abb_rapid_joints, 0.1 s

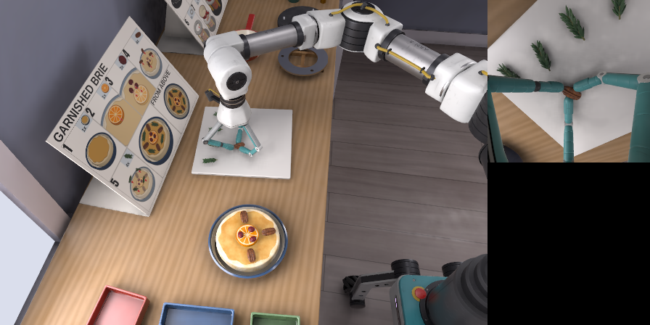R joints 103 54 -83 82 -93 94 5, 653 -298 -13, 0 0 -100, -92 -40 0, 18, tips 0 -15 166, 13 7 167, -14 8 167. Torso joints 159. Camera 548 341 841, 8 -58 -81, -100 -8 -5
MoveAbsJ [102.8,53.6,-83.1,82.3,-92.7,94.4,4.9], vmax, fine, tool0;
g_MoveTo 18.1;
Set_thumb [0.0,-15.4,166.2];
Set_index [13.3,7.4,166.7];
Set_middle [-13.8,7.6,166.6];
Set_torso [159.2];

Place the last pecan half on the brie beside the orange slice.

MoveAbsJ [103.5,53.5,-82.8,82.3,-92.3,95.5,5.0], vmax, fine, tool0;
g_MoveTo 2.5;
Set_thumb [0.0,-12.9,165.3];
Set_index [8.6,4.8,165.0];
Set_middle [-9.0,5.8,164.8];
